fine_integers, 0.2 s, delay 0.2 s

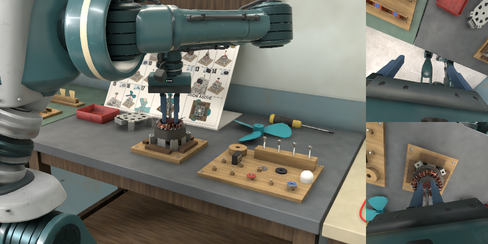R 378 -190 91, 0 -1 -100, -33 94 -1, 20. L 320 200 245, 0 0 -100, 0 -100 0, 110. Base. Camera -601 -594 435, 89 33 -32, 35 -93 1
37824,-19016,9063,5247,-30945,178,2000,31975,20013,24470,31414,4,6,11000,0,0,0

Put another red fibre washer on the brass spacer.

37823,-19013,8918,5244,-30952,172,3000,31980,19988,24471,31414,2,7,11000,0,-4,0
